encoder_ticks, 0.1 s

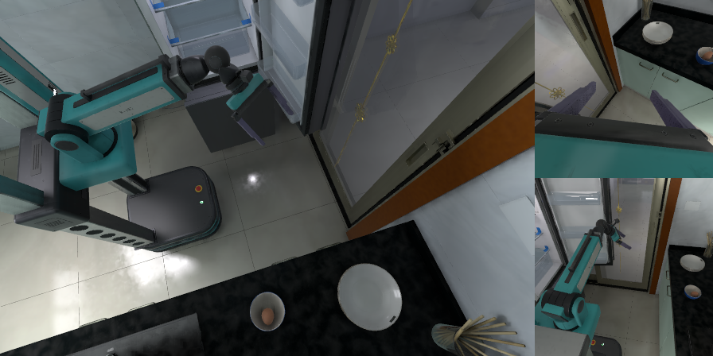R joints 5 104 11 -32 -71 -118, 685 -194 1134, 45 -55 -71, -86 -47 -18, 128. Torso joints 678. Camera 558 -654 1875, 6 37 -93, 96 -29 -5
2108,3228,11,1685,1235,701,128,678

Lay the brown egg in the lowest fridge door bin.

2164,3213,14,1693,1226,690,88,678
